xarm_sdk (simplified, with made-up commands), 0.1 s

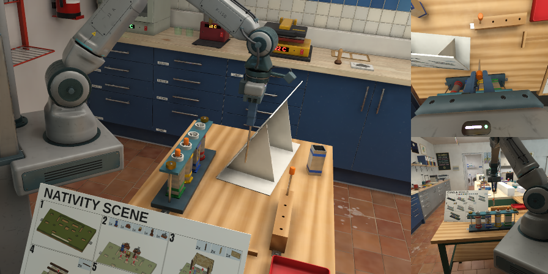R 471 -329 267, 0 0 -100, -77 -63 0, 14. Base. Camera -248 -1070 714, 54 71 -45, 82 -57 8
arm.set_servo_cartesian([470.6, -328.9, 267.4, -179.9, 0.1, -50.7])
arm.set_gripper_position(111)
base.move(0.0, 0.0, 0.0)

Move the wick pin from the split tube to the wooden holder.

arm.set_servo_cartesian([485.3, -380.6, 250.3, -179.7, -0.3, -50.7])
arm.set_gripper_position(36)
base.move(-0.2, 0.0, 0.0)
